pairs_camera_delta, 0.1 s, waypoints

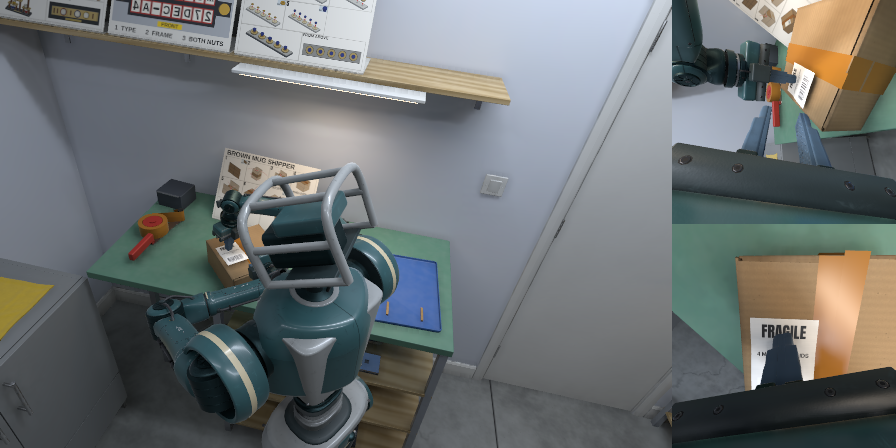R -377 79 1502, -22 71 66, 65 -40 65, 0. L -261 112 1326, -56 -23 80, 10 94 34, 30. Base. Camera 1104, 10 -80 -59

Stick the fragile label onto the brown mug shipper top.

R: position x=-1 y=+4 z=+4 rotation rx=+0.0 ry=+0.1 rz=-0.1 | L: position x=-2 y=+1 z=+2 rotation rx=-0.2 ry=-0.1 rz=-0.2 | base forward=+0 left=+0 turn_left=+0.0
